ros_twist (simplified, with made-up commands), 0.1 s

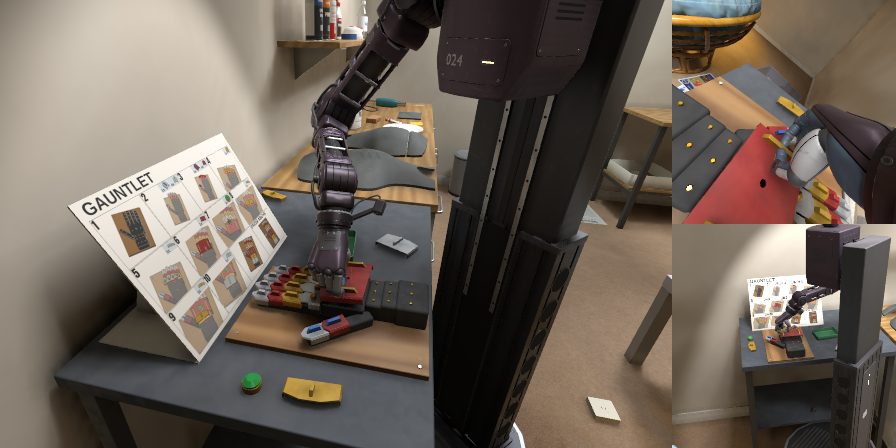R 325 -31 68, -7 7 -99, 71 71 0, 0, tips 15 28 90, 16 43 91, 6 38 53, -9 36 47, -18 35 43. Base. Camera 605 393 478, -47 -75 -47, -85 53 2

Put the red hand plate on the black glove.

twist: {linear: {x: -0.007, y: -0.002, z: -0.011}, angular: {x: 0.02, y: -0.01, z: 0.10}}
gripper: {position: 0.000}
thumb: {thumb_x: 0.000, thumb_y: 0.000, thumb_z: 0.000}
index: {index_x: 0.000, index_y: 0.000, index_z: 0.000}
middle: {middle_x: 0.000, middle_y: 0.000, middle_z: 0.000}
ring: {ring_x: 0.000, ring_y: 0.000, ring_z: 0.000}
little: {little_x: 0.000, little_y: 0.000, little_z: 0.000}
cmd_vel: {linear: {x: 0.000, y: 0.000}, angular: {z: 0.00}}
